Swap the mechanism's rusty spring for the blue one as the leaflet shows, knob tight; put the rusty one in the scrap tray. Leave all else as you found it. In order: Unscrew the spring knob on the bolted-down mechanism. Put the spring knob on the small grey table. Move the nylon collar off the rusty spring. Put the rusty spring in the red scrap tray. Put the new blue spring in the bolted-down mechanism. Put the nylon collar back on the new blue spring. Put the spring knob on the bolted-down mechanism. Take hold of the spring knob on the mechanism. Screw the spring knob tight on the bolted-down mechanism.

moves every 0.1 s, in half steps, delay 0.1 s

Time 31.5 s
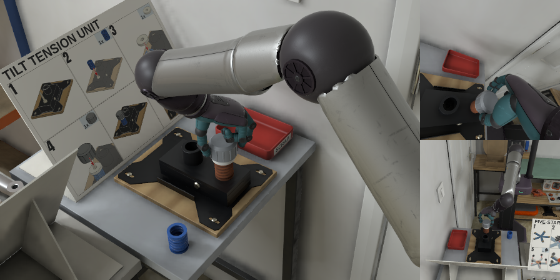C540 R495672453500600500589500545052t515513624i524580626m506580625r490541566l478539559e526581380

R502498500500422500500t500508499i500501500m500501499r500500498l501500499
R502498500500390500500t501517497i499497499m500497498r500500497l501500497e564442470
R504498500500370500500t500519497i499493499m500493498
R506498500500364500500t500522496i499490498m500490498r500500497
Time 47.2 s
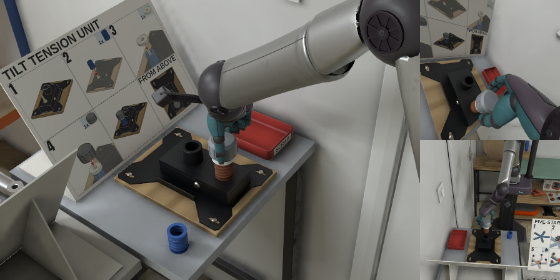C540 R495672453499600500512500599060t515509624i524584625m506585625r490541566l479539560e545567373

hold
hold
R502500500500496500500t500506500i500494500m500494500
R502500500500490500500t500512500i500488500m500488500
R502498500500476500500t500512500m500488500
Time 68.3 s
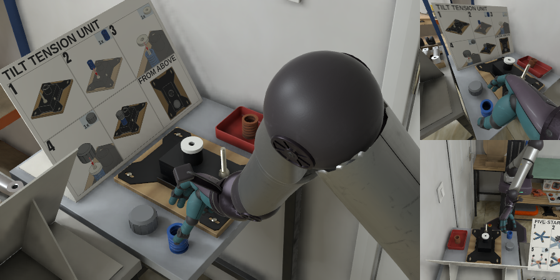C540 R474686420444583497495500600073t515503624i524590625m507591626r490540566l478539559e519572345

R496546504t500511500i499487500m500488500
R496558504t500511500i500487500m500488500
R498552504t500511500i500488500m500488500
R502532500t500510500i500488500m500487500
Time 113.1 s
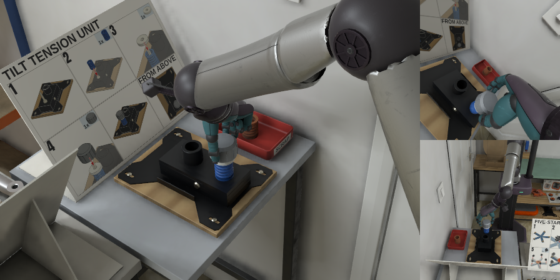C540 R495672454501600500528500596061t515508624i524585626m506585625r490541560l478540555e539569373

R502500498500386502500r500500502l500500502
R502500498500398502500r500500502l500500502
R502500500500408502500l501499502
R500498500500410502500e656558601
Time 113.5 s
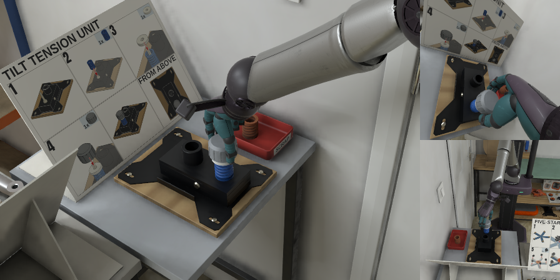C540 R495672453501600499459501591060t515509624i524584626m506585625r490540565l478540558e557566379

R502496500500408502500
R502494502500404504500
R502492502498394504500
R502492502498382504500
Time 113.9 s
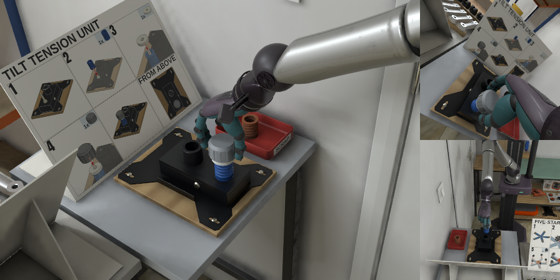C540 R495673453502600500417502556060t515509624i524584626m506585625r490540566l479539559e583579396

R502494500498372502500
R504496498498366502500
R502500496496362502500
R502500496496360500500e395602554
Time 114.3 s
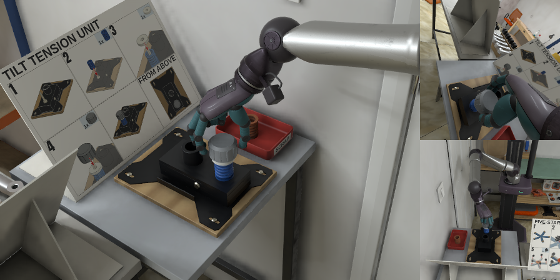C540 R495672453501600502401501486060t515509624i524584626m506585625r490540566l479539559e595607413

R502500494496388500500
R502500494496434500500
hold
hold
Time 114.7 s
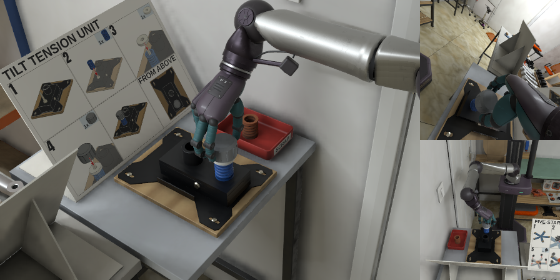C540 R495672453500600501432500427060t515509624i524584626m506585625r490540566l479539559e580620420

hold
hold
hold
R500500496
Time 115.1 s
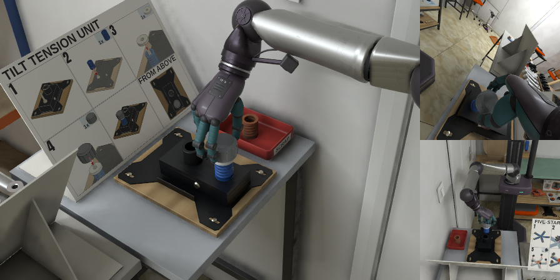C540 R495672453500600500434500425060t515509624i524584626m506585625r490540566l479539559e579620420

R498500496
hold
R500500496
hold
hold
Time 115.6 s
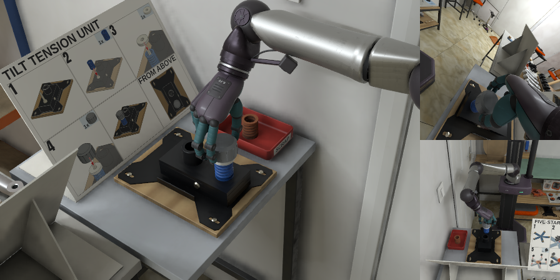C540 R495672453500600500434500425060t515509624i524584626m506585625r490540566l479539559e578620420

hold
R500498498502502500500t500507500i500494500m501493500
R500498498500508500500t500512500i500489500m501488500
R500498498500524500500i500489500m500488500
R500498498500544500500t500503499i500501499m500501499
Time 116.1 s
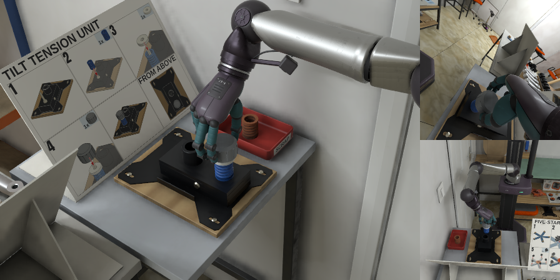C540 R495672453500600500433500426051t515513625i524579626m507579626r490540566l479539559e579620420

R500498498502578500500t502511498i499500499m500500498r500500497l500500498e579466478
R500498498502610500500t502519497i499496499m500496498
R500498498500630502500i499493499m500493498r500500497l501500497
R500498496500636504500t502520497i499489499m499489499r500500497l501501497
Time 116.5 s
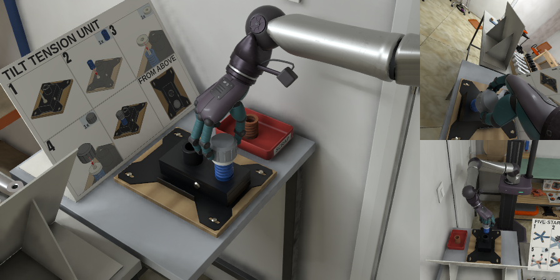C540 R495672453501600500409501459048t514515624i524578625m507578625r490540564l479539558e590615417

R500498496500632504500i499488498m499489498r500500497
R498500496502626502500t502521496r500500497l500500498
R500500496502614502500i499490499r500500497l500500498
R500498496502602502500t504522496i499491499m500491498l500500498e358364388
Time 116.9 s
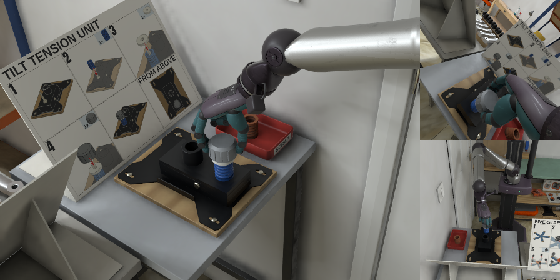C540 R495673453501600499407501536046t513515624i524576625m506577625r490540561l479540555e591589403

R502498498502592502500r500501497l500501498
R502498498502588502500
R502498498502586500500
R500496498502588500500t505521496r499501499l500501499
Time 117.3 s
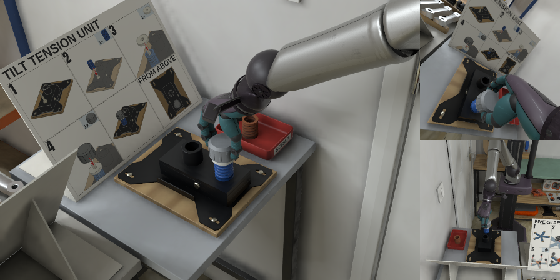C540 R495673453500600499442501582046t513516624i524577625m506577625r490541558l479540552e567569385

R500496498502594500500
R500496498502610500500e398512462
R500496500502626500500r500501499l500501499
R500496500502636498500
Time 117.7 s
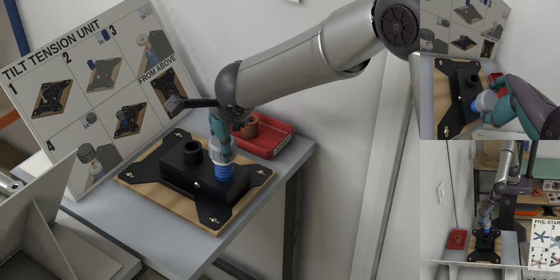C540 R495673453499600499495501600046t515516624i524577626m506577625r490542557l478541552e546566373

R500496500502638498500
R500496498500638498500
R500496498500622498500e430574542
R500496498500580498500
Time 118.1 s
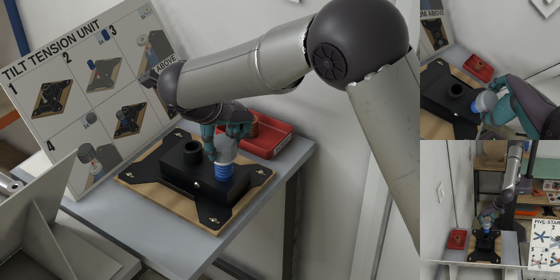C540 R495673453499600500570500572046t515515624i524577626m506577625r490542556l478542551e530575375

hold
hold
hold
hold
